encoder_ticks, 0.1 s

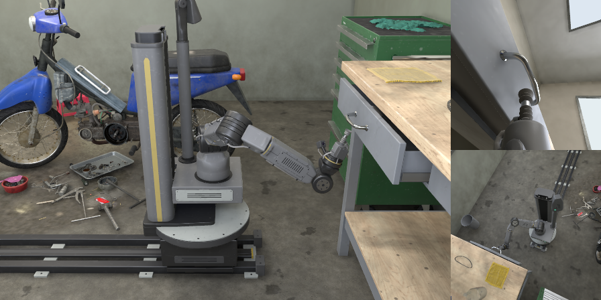R joints 80 59 55 98 122 102 -84, 514 -329 765, 37 -1 93, -93 -7 37, 40. Torso joints 15. Base. Camera 110 -1624 1282, 0 91 -41, 100 0 -1
2958,2718,2677,3159,3435,3204,1096,40,15,0,0,2048

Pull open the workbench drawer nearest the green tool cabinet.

2942,2715,2685,3131,3449,3180,1103,40,15,0,0,2048
